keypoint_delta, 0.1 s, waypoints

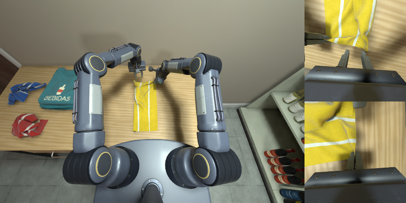R 21 757 602, -34 92 20, 3 -20 98, 2. L -96 694 608, 4 100 3, -99 4 -10, 34. Base. Head 0 60. Camera 1591, 0 87 49, 100 0 0

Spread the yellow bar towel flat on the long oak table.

R501500501500499503499501494 L510538498479495498479504491 B500500500 E504500
